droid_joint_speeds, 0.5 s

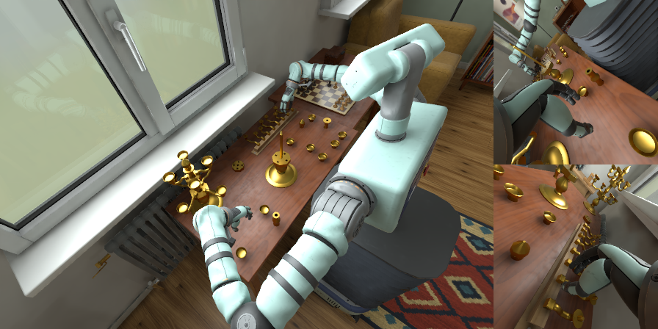R joints 62 56 -47 55 -97 92 71, 588 -315 71, -4 0 -100, 11 99 -1, 26, tips 12 20 104, 20 59 105, 5 58 105. L joints -2 85 2 120 138 -80 -47, 342 334 122, -1 0 -100, 1 100 0, 48, tips 12 -9 104, 20 -70 105, 6 -69 105. Torso joints 199. Base. Camera 37 536 909, 46 -41 -79, -76 -64 -11

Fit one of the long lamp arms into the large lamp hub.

[-0.03, -0.05, -0.01, -0.08, 0.01, -0.04, -0.05, 0.69, 0.000, 0.003, 0.000, 0.000, -0.002, -0.001, 0.000, 0.000, 0.000, 0.00, 0.00, 0.00, 0.00, 0.00, 0.00, 0.00, 0.41, 0.000, 0.000, 0.000, 0.000, 0.000, 0.000, 0.000, 0.000, 0.000, 0.000, 0.000, 0.000, 0.000]
